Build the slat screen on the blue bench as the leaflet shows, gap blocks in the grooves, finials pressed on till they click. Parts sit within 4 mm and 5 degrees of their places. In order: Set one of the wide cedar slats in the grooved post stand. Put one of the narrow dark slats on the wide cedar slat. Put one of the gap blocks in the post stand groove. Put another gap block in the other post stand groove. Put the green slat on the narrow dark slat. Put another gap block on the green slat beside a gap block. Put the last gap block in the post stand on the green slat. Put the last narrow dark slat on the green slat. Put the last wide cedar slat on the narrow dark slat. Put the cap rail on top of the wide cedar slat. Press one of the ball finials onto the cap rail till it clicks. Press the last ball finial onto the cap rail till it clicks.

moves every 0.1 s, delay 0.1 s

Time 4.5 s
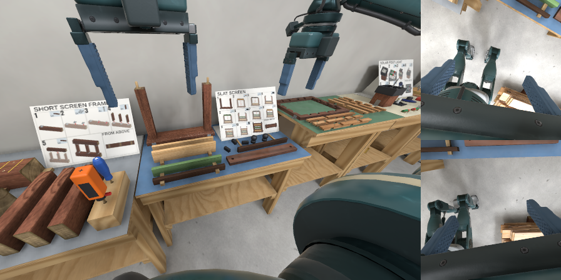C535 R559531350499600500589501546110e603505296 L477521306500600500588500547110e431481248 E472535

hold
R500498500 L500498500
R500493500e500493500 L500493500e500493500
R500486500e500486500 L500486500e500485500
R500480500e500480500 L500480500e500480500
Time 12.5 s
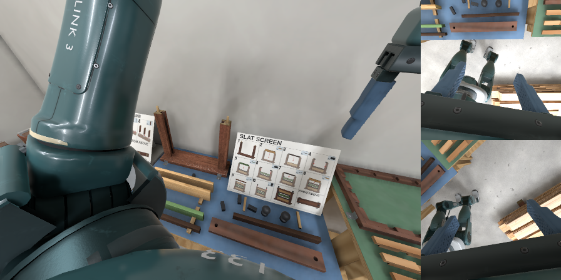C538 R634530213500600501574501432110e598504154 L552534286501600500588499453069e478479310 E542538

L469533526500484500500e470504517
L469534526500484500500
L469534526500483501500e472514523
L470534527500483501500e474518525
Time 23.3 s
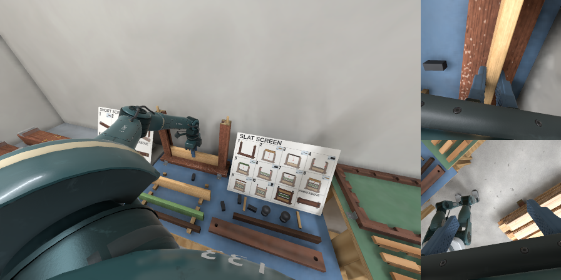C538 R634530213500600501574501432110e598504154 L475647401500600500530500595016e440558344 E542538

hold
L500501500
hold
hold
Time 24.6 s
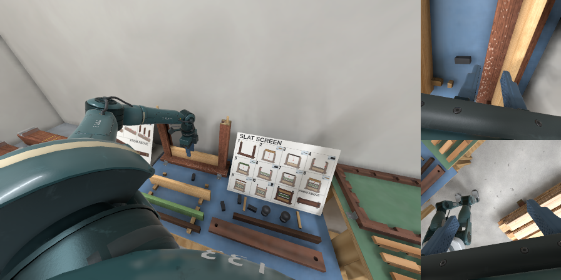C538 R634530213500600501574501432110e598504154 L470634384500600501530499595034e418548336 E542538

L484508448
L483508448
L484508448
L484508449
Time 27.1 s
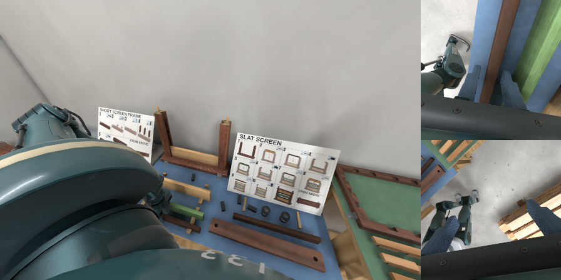C538 R634530213500600501574501432110e598504154 L449661318500600500530500595034e403548324 E542538

L500502500
hold
hold
L500500500500500500466
hold
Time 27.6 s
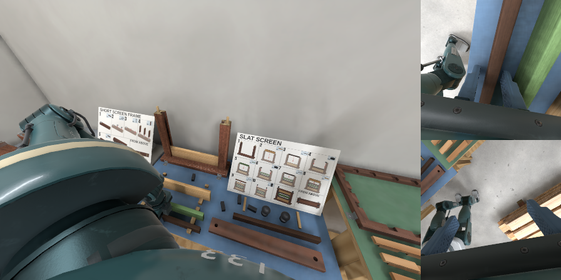C538 R634530213500600501574501432110e598504154 L449662318500600500530500595033e403548324 E542538

hold
hold
hold
hold
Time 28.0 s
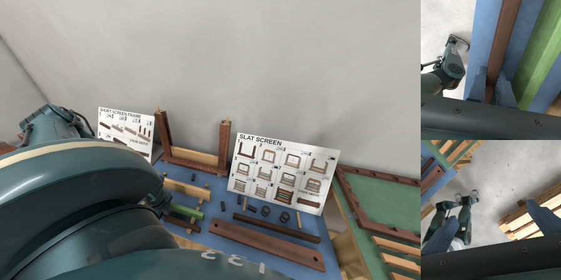C538 R634530213500600501574501432110e598504154 L449662318500600500530500595015e403548324 E542538

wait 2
L500489500
L500477500
L502468503
Re499500500 L503465508e485483480
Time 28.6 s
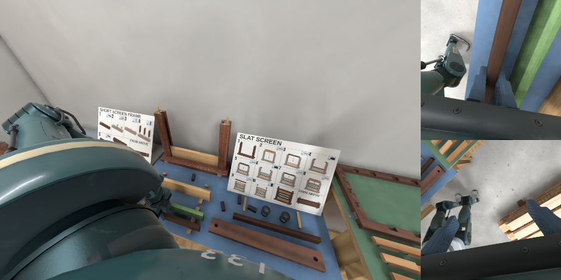C538 R634530213500600501574501432110e598504154 L450653319500600500530500595015e398544318 E542538

L505464515e489485483
L506464521e490489484
L508462527
L509462529
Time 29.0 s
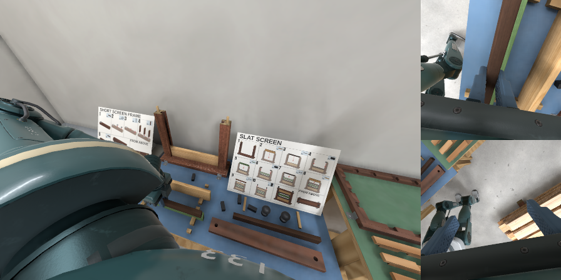C538 R634530213500600501574501432110e598504154 L452637327500600500530500595015e393538311 E542538

L510462531
L510462533
L511460535
L511460536
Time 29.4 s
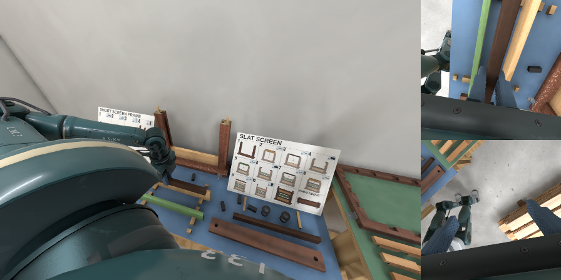C538 R634530213500600501574501432110e598504154 L457619341500600500530500595015e393538311 E542538

L511460535
L511460535
L511460536
L511460536
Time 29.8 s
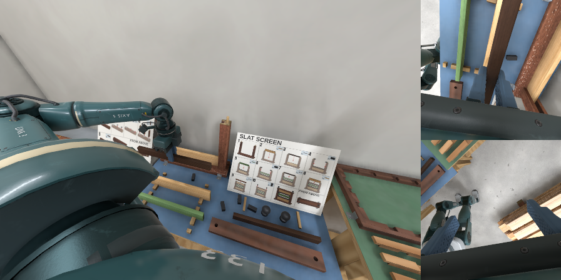C538 R634530213500600501574501432110e598504154 L461601357500600500530500595015e398541318 E542538

L511460535
L511460535
L511461536
L512463537
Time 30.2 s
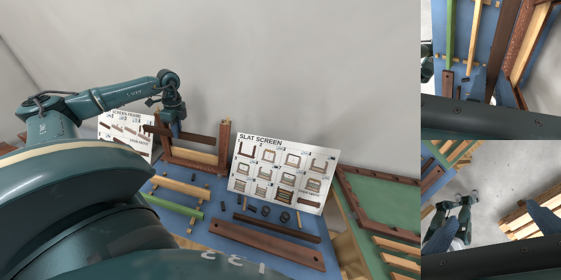C538 R634530213500600501574501432110e598504154 L466584372500600500530500595015e407543328 E542538

Re500500500 L513466540e533497526
L513471542
L513479543
L513489541
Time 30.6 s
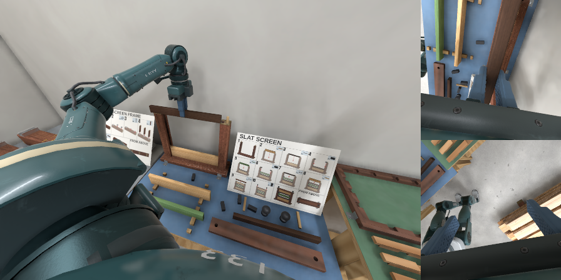C538 R634530213500600501574501432110e598504154 L472571390501600499530501595015e423541339 E542538

L510496533
L507501523
L503502512
hold
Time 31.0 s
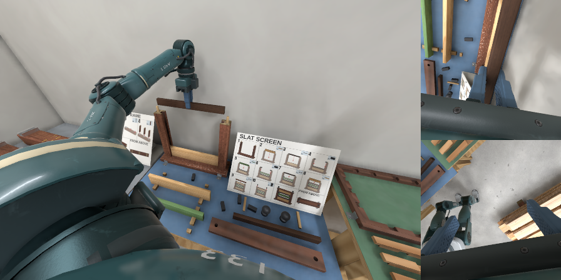C538 R634530213500600501574501432110e598504154 L475570400500600500530500595015e433540343 E542538

hold
hold
L500511501
L500520501
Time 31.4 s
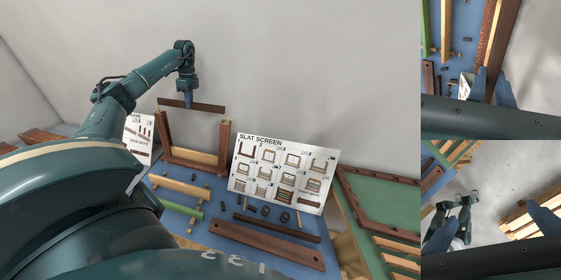C538 R634530213500600501574501432110e598504154 L475572400500600500530500595015e433541343 E542538

L500522500
L500519500
L500516500
L501512500
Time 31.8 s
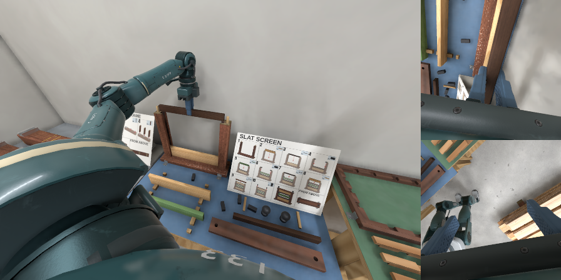C538 R634530213500600501574501432110e598504154 L475581401500600500530500595015e431543343 E542538

L501513500
L500517500
L499525499
L500533500
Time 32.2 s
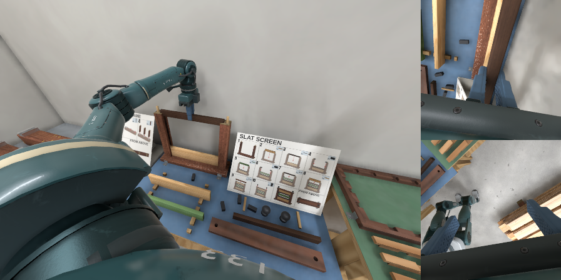C538 R634530213500600501574501432110e598504154 L475589400500600500530500595015e430546342 E542538

L500539500
L500542500
L500544500
L500544500
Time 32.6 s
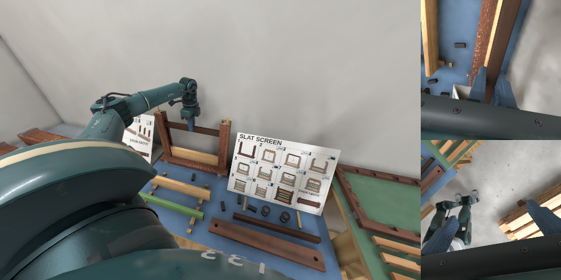C538 R634530213500600501574501432110e598504154 L475607401500600500530500595015e429551342 E542538

L500543500
L500543500
L500542500e506511500
L500540500e508511501
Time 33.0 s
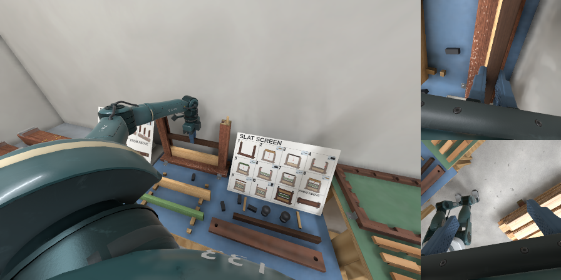C538 R634530213500600501574501433110e598504154 L475626401500600500530500595015e431557342 E542538

L500530500e507510501
L500522500e505508500
L500514500e504504501
L500510500
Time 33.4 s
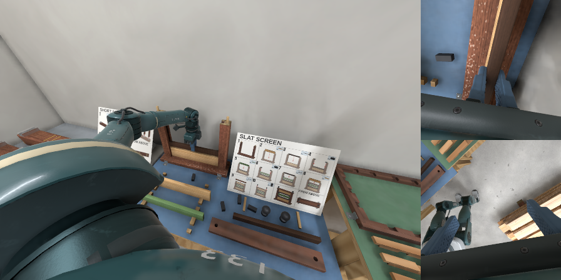C538 R634530213500600501574501432110e598504154 L475637401500600500530500595015e434560342 E542538

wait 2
L500502500
hold
L500502500500500500519
hold
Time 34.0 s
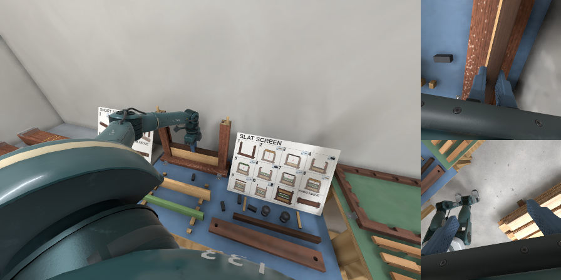C538 R634530213500600501574501432110e598504154 L475638401500600500530500595015e434560342 E542538

hold
hold
hold
hold
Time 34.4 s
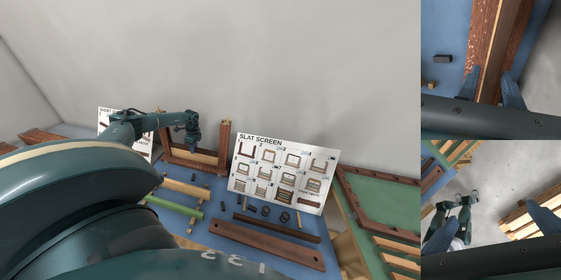C538 R634530213500600501574501432110e598504154 L475638401500600500530500595034e435560342 E542538

L500489500
L499477498
L496469487500501498500
L493468474499502496500
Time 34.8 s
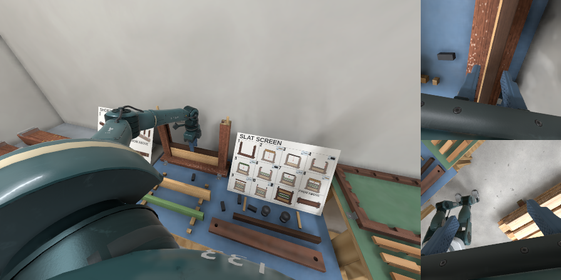C538 R634530213500600501574501432110e598504154 L475630398501600500531499595034e429557341 E542538

L492479460498502494500
L495493450497502493500
L507502448496503492500
L521505451495503491500
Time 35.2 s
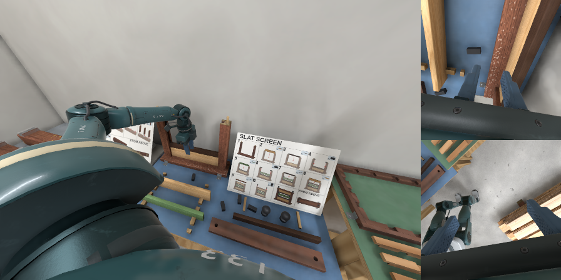C538 R634530213500600501574501432110e598504154 L474625379511599497534499594034e414550333 E542538

L533508455495503490500
L540508461496503491500
L545508465496503492500
L547508469496502492500
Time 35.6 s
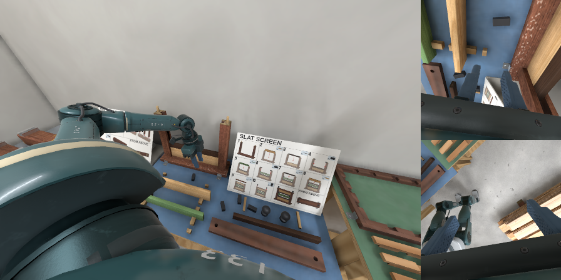C538 R634530213500600501574501432110e598504154 L490628361524597491538500592034e414552333 E542538

L548508471496502492500
L548508471497503493500e523513512
L549508471497503493500e525513512
L549508472497503492500
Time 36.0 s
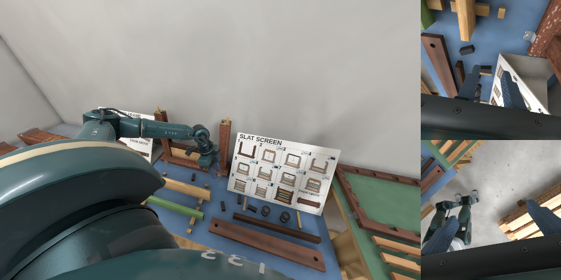C538 R634530213500600501574501432110e598504154 L511631349534593485542500591034e424558338 E542538

L548510472496502492500
L547511473496502492500
L546515473496503492500
L543520474496503492500
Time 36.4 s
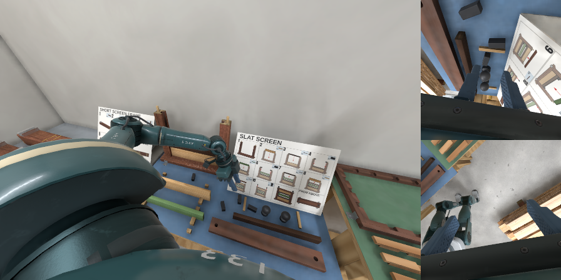C538 R634529213500600501574501432110e598504154 L532637337543587478545500589034e437567341 E542538

L536527478496503492500
L527531484496503492500
L515527491497502494500
L506520496498501496500
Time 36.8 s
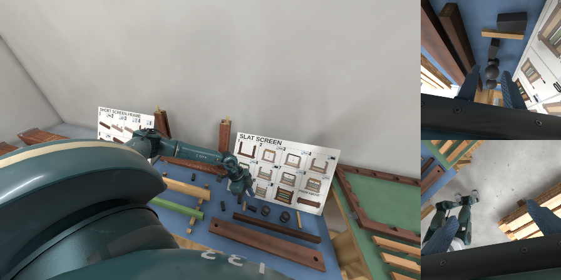C538 R634530213500600501574501432110e598504154 L544649329551581471549500587034e447577339 E542538

L502511499
hold
hold
L499500500
L499502500
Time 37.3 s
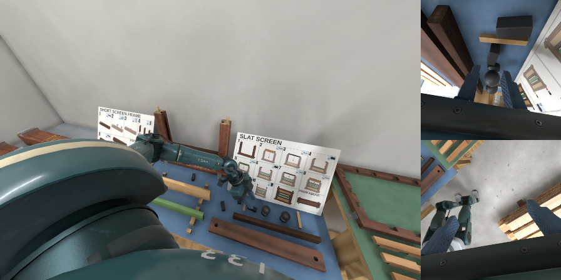C538 R634530213500600501574501432110e598504154 L545651329552580470550500587034e447579338 E542538

L499510500
L500518500
L500521500
L500518500
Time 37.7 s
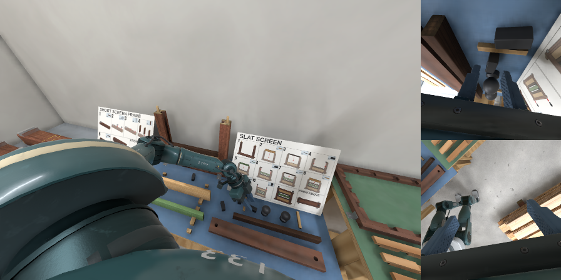C538 R634529213500600501574501432110e598504154 L545658329552580470550500587034e449582337 E542538

L499512500
L500506500
L500503500
hold
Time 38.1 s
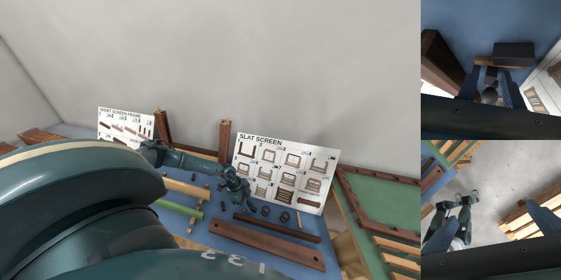C538 R634530213500600501574501432110e598504154 L545661329552580470550500587034e450584336 E542538

hold
L500500500500500500466
hold
hold
hold
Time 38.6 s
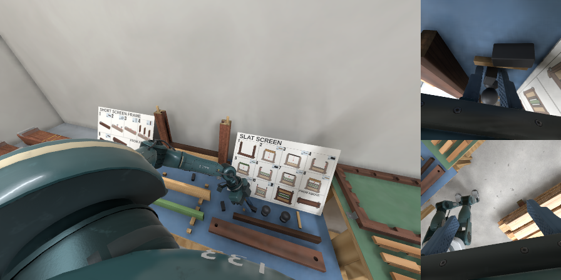C538 R634530213500600501574501432110e598504154 L545661329552580470550500587016e450584336 E542538

hold
hold
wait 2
L500490500
L499479500
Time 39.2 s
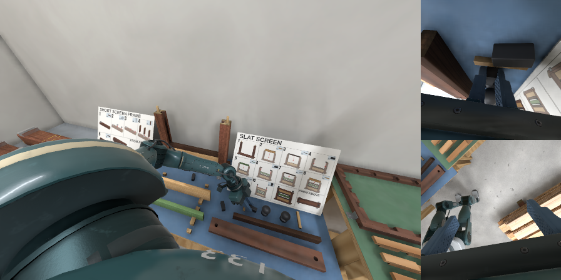C538 R634530213500600501574501432110e598504154 L545661329552580470550500587015e449583336 E542538

L497471502e491482508
L495467504
L492465507500499500500
L488464510500498500500
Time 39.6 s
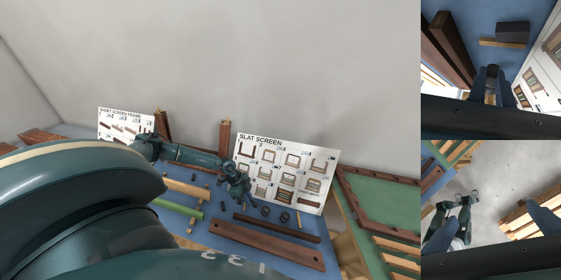C538 R634530213500600501574501432110e598504154 L543648330552580470549500587015e444576339 E542538

L484462513499498500500
L483461515499498500500
L481460516500498500500
L480460517500498500500
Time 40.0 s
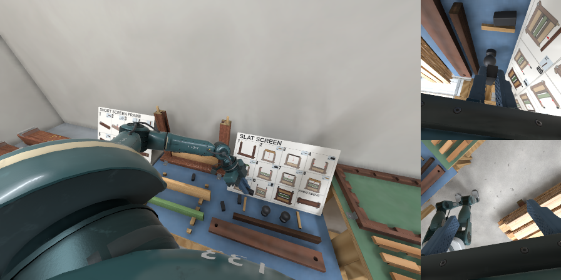C538 R634530213500600501574501432110e598504154 L536631336554580472546500589015e434566340 E542538

L478460518500498500500
L478459519500498500500
L478459519500498500500
L477459519499498500500
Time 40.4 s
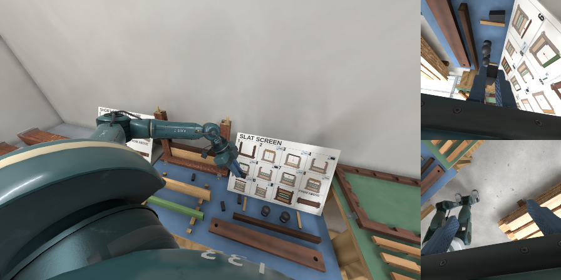C538 R634530213500600501574501432110e598504154 L526613344555580474543500590015e424557338 E542538

L477458520499497500500
L477459520500497500500
L477458521500497500500
L479460524500497500500
